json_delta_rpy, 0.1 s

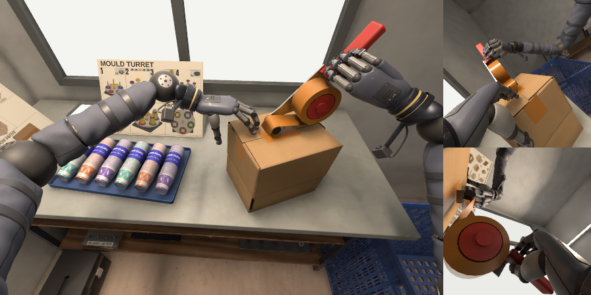R 607 -231 1170, 93 36 1, -32 84 43, 17, tips 14 31 124, 21 63 125, 3 61 125, -13 59 120, -27 58 109. L 555 -12 1007, -5 -45 -89, -5 89 -45, 90, tips 15 10 124, 21 -90 128, 4 -100 126, -13 -105 121, -28 -102 103. Base. Head 4 46. Camera 131 5 1390, 70 4 -72, 6 -100 0

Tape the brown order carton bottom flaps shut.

{"right": {"position": {"x": -5.3, "y": 8.3, "z": -2.5}, "rotation": {"roll": 0.4, "pitch": 0.0, "yaw": 0.2}, "grip": 0.02}, "left": {"position": {"x": 11.0, "y": 7.7, "z": -0.8}, "rotation": {"roll": 0.4, "pitch": 0.3, "yaw": -2.1}, "grip": 1.00, "index": {"index_x": 0.0, "index_y": -3.0, "index_z": -0.4}}}
